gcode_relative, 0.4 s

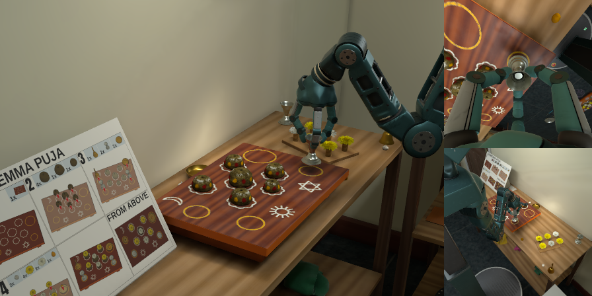R 395 134 148, 1 -1 -100, -100 1 -1, 28, tips 0 -21 152, 19 11 152, -21 12 152. Base. Camera -166 1532 763, 46 -79 -40, -86 -51 3

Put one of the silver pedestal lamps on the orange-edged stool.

G91 G1 X-3.2 Y5.3 Z-6.7 A0.1 B0.1 C0.4 S13.7
